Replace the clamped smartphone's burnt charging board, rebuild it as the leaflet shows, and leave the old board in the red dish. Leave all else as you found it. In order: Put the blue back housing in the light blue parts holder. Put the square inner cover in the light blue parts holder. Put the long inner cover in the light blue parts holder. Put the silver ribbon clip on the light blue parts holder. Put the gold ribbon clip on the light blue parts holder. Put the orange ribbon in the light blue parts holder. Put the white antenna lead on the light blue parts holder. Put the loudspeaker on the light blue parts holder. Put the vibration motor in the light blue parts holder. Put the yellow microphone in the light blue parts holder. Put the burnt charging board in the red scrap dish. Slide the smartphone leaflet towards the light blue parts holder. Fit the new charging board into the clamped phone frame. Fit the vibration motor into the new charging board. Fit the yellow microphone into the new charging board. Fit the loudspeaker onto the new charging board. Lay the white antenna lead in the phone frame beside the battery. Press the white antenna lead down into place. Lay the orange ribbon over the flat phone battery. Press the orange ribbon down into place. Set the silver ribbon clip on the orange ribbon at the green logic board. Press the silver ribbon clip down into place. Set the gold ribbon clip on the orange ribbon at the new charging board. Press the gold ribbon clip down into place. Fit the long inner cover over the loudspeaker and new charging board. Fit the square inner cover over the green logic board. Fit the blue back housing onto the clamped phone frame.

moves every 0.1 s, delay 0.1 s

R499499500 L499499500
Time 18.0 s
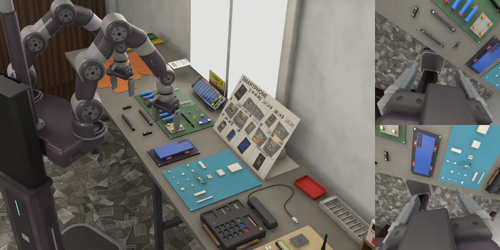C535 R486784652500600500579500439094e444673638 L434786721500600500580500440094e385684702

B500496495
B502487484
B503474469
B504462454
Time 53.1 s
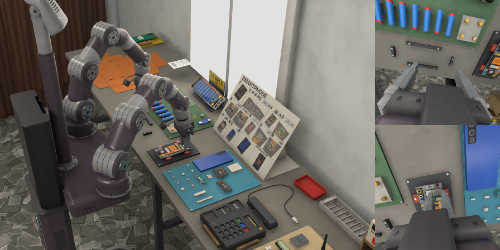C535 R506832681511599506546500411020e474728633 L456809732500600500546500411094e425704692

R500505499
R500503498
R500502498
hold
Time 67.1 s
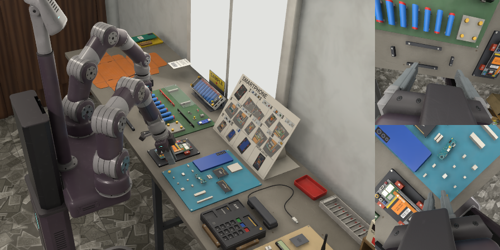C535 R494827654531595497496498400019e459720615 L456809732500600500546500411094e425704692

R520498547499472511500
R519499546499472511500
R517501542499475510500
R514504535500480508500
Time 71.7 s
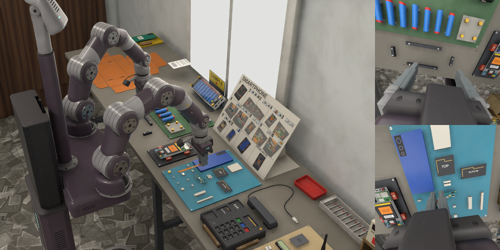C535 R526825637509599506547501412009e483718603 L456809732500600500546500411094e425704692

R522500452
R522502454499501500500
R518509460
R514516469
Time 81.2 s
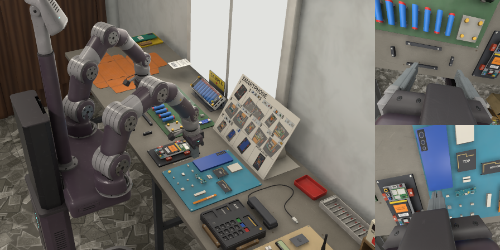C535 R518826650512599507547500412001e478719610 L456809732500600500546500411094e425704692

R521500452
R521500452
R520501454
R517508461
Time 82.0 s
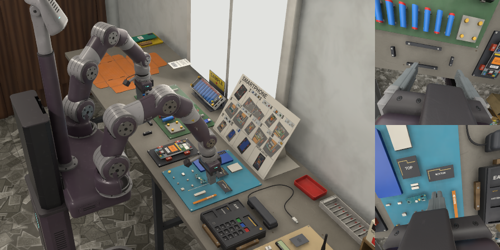C535 R532831619512599507547500412001e487720596 L456809732500600500546500411094e425704692

hold
hold
hold
hold
hold
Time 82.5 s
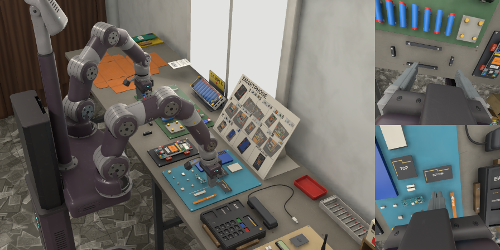C535 R533833618513599506547500412001e488721596 L456809732500600500546500411094e425704692

hold
R500504499
R500509499
R500509499
R499506499
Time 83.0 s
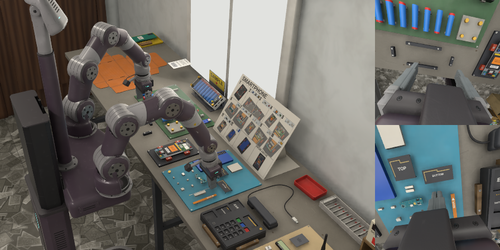C535 R533836618512599506547500412001e489723597 L456809732500600500546500411094e425704692

R499503500
hold
hold
hold
R499500499500500500510
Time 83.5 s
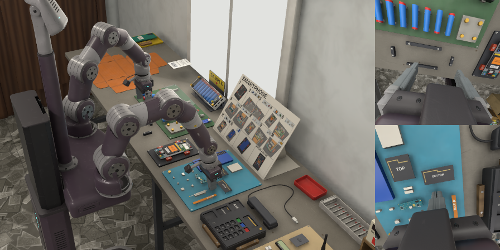C535 R533837618513599506547500412001e489724597 L456809732500600500546500411094e425704692

R499500499500500500508
hold
R500499499
R500497499
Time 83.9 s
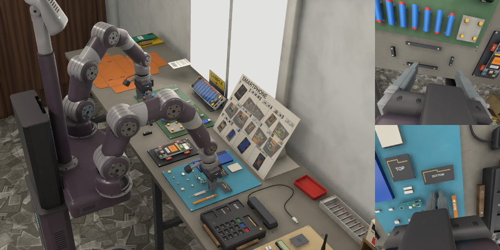C535 R533837618512599506547500412009e489724597 L456809732500600500546500411094e425704692

R499493499
R499492499
hold
hold
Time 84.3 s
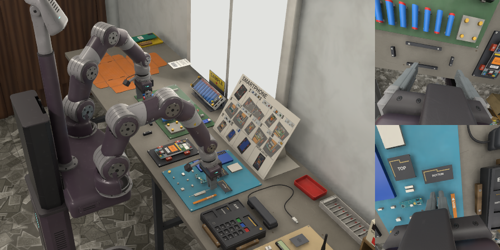C535 R533835618513599506547500412009e489722596 L456809732500600500546500411094e425704692

hold
R500494500501500500530
R499487500
R494480504
R488476511
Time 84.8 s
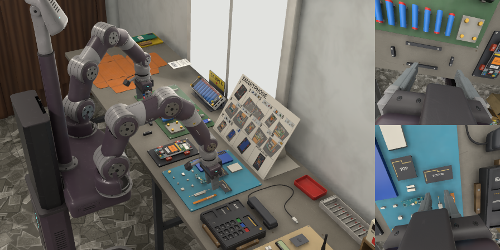C535 R532831618513599507547500411039e486719596 L456809732500600500546500411094e425704692

R479483522499500501500
R470493530
R467498534
R466499535
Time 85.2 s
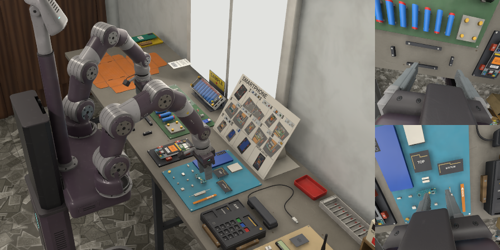C535 R522825629512599506546499411039e478715601 L456809732500600500546500411094e425704692

R465500535500500502500
R465500535
R466500535
R466499535
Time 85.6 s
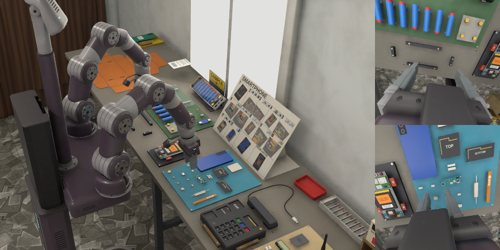C535 R509825643511599505546499411039e473715608 L456809732500600500546500411094e425704692

R466499535500499501500
R466500535500499502500
R466500534
R466501533
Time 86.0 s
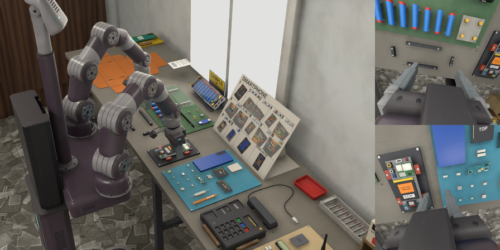C535 R493825661510599504547499412039e464718618 L456809732500600500546500411094e425704692

R470505530501500501500
R477509524
R485511515501500501500
R492511507
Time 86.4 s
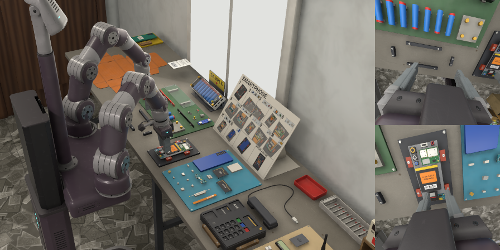C535 R482827673509599504547499412039e460721624 L456809732500600500546500411094e425704692

R497506502
hold
hold
hold
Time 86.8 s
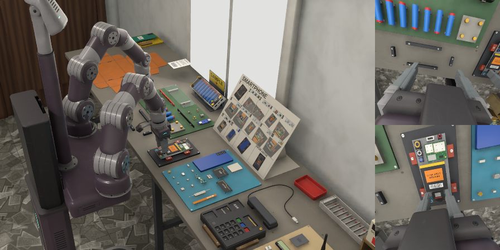C535 R480830675509600505547500412039e459723627 L456809732500600500546500411094e425704692

hold
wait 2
R499504499
R499508499
R500508499
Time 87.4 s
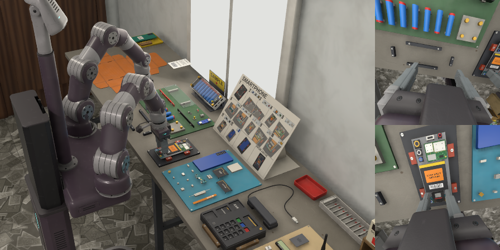C535 R480832675509600505547500412039e459724627 L456809732500600500546500411094e425704692

R500505499
R500503499
R499502499500500500500
hold
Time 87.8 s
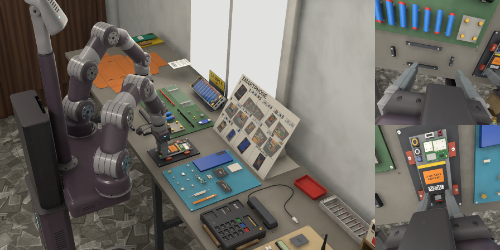C535 R480834675509600505547500412039e460726628 L456809732500600500546500411094e425704692

hold
R499500499500500500462
hold
hold
hold
